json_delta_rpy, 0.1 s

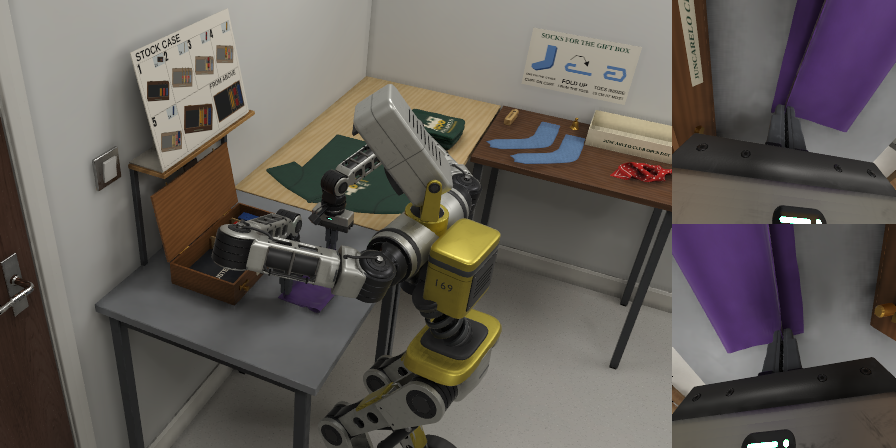R 371 -110 31, -1 0 -100, 98 18 -1, 2. L 351 127 31, 0 -1 -100, -98 -18 1, 2. Base. Camera -529 1288 1199, 45 -71 -55, -82 -57 6

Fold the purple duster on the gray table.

{"right": {"position": {"x": 0.6, "y": 0.4, "z": -3.8}, "grip": 0.00}, "left": {"position": {"x": 1.5, "y": 0.7, "z": -4.3}, "grip": 0.00}}
